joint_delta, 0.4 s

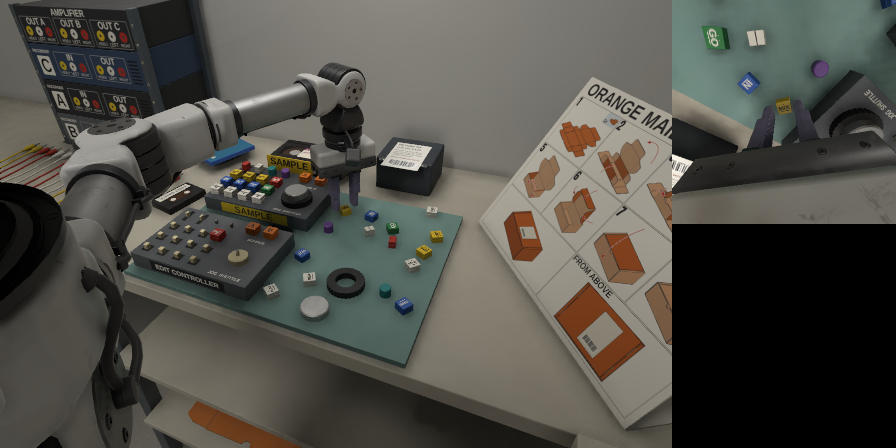R joints -50 86 88 70 94 91 104, 847 164 18, 0 0 -100, -83 56 0, 28. Torso joints 584. Base. Camera 227 -218 470, 69 45 -57, 52 -85 -4

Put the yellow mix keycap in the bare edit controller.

R500490508499507489496472 B500500500
